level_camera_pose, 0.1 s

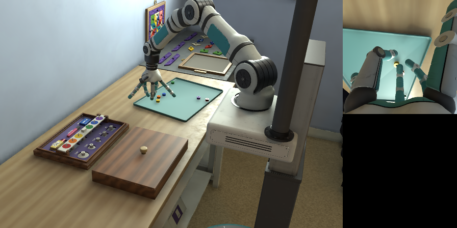R -72 807 1682, 0 100 -1, -17 1 99, 28, tips 0 -22 147, 113 -37 129, 13 18 147, -13 18 147, -113 -37 129. Base. Camera 866, 2 48 88, 100 -4 0
R482702671500600499483501599028t500500500i500500500m500500500r500500500l500500500 B500500500

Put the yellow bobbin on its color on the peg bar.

R488705678500600500492500600028t500499500i501500500l500501501
